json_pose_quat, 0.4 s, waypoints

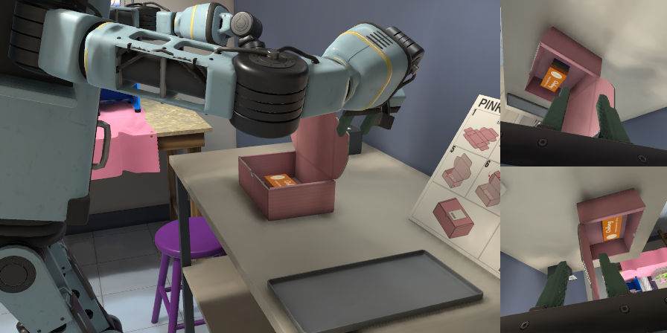R 566 -193 215, 3 63 -78, -100 6 1, 42. L 527 183 200, 9 -49 -87, 95 30 -7, 38. Base. Camera 33 -1086 494, 31 89 -33, 94 -34 -1
{"right": {"position": [0.566, -0.193, 0.215], "rotation": [0.242, -0.645, 0.687, 0.231], "gripper": 0.042}, "left": {"position": [0.527, 0.183, 0.200], "rotation": [0.184, 0.565, 0.784, -0.178], "gripper": 0.038}, "base": [0.000, 0.000, 0.000]}

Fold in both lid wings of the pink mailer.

{"right": {"position": [0.569, -0.192, 0.214], "rotation": [0.249, -0.651, 0.679, 0.230]}, "left": {"position": [0.588, 0.192, 0.215], "rotation": [0.233, 0.680, 0.651, -0.244], "gripper": 0.041}}
